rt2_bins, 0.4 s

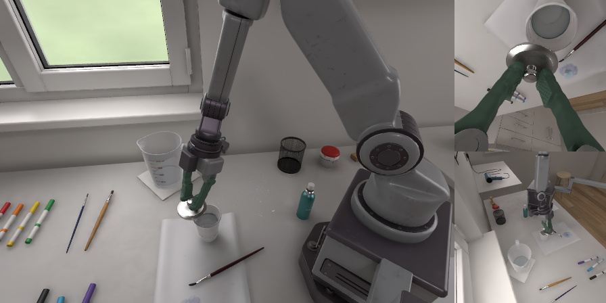R 343 149 146, 6 34 -94, -99 17 0, 19. Camera 53 392 560, 49 -63 -61, -79 -61 0

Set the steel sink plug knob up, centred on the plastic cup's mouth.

0 118 109 127 129 128 139 255
